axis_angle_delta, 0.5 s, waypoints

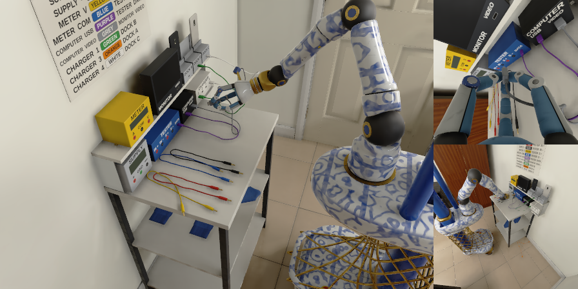R 629 -72 979, 83 39 -40, -35 -19 -92, 5, tips 0 -13 146, 9 5 146, -8 4 144. Base. Camera 180 912 1749, 31 -67 -67, -92 -38 -4

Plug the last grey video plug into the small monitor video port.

position: 9.2 -0.7 2.0; rotation: 0.77 -0.09 -0.63 32.0; gripper: 0.9; thumb: 0.0 2.0 -1.2; index: -2.1 -1.9 -1.8; middle: 1.9 -0.9 -1.3
